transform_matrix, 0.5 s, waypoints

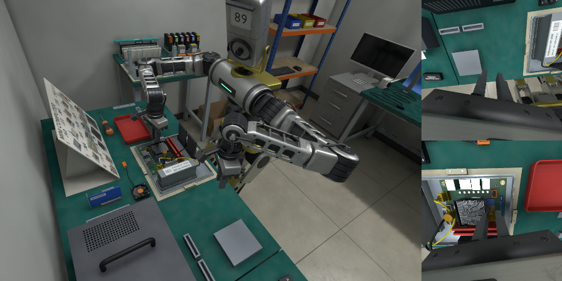R 390 -77 91, 0 0 -100, 21 -98 0, 17. L 340 330 218, 0 0 -100, -34 -94 0, 21. Base. Camera 677 675 777, -47 -60 -64, -84 52 13
right matrix: 0.977 0.214 0.002 0.390 0.214 -0.977 0.002 -0.077 0.002 -0.001 -1.000 0.091; gripper: 0.017
left matrix: 0.941 -0.339 0.003 0.340 -0.339 -0.941 -0.004 0.330 0.004 0.003 -1.000 0.218; gripper: 0.021
base: 0.000 0.000 0.000

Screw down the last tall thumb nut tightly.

right matrix: 0.620 -0.785 0.002 0.389 -0.785 -0.620 -0.001 -0.078 0.002 -0.001 -1.000 0.092; gripper: 0.010
left matrix: 0.940 -0.342 0.005 0.340 -0.342 -0.940 -0.005 0.330 0.006 0.003 -1.000 0.219
